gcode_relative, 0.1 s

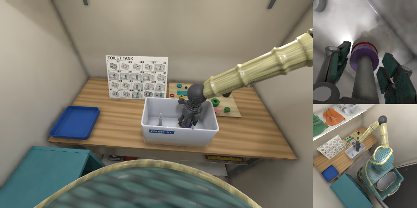R 545 -46 95, 1 0 -100, 63 -77 0, 62. Base. Camera 126 19 703, 63 17 -75, 26 -97 0

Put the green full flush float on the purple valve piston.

G91 G1 X-0.3 Y0.3 Z2.0
